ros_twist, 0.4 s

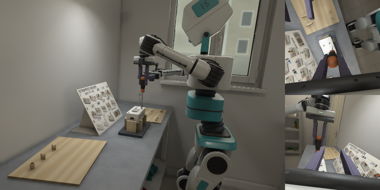R 453 -226 329, 30 95 -6, 95 -30 1, 55. L 419 -78 310, -2 -1 -100, -97 25 1, 29. Base. Camera 167 1175 486, 19 -96 -20, -98 -21 6

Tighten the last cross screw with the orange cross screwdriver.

right_twist: {linear: {x: 0.000, y: 0.000, z: 0.000}, angular: {x: 0.00, y: 0.00, z: 0.00}}
right_gripper: {position: 0.055}
left_twist: {linear: {x: -0.001, y: 0.005, z: -0.001}, angular: {x: -0.01, y: 0.00, z: 2.17}}
left_gripper: {position: 0.000}
cmd_vel: {linear: {x: 0.000, y: 0.000}, angular: {z: 0.000}}
